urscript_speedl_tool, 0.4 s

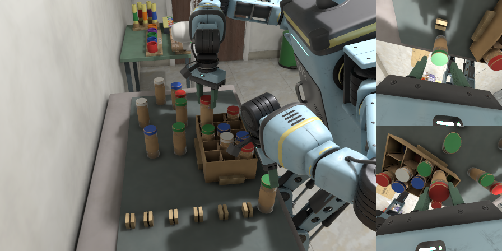R 45 553 910, 0 100 0, -77 0 64, 43. L 200 606 619, 22 97 2, -9 0 100, 58. Base. Camera 752, -2 58 81, 100 3 0

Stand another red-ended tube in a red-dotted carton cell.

speedl(in_tool([0.000, 0.000, 0.112, 0.00, 0.00, 0.00]), a=5) # right
rq_move(167) # right
speedl(in_tool([0.015, -0.002, 0.079, 0.00, 0.00, 0.00]), a=5) # left
rq_move(121) # left
set_base([0.000, 0.000, 0.000])
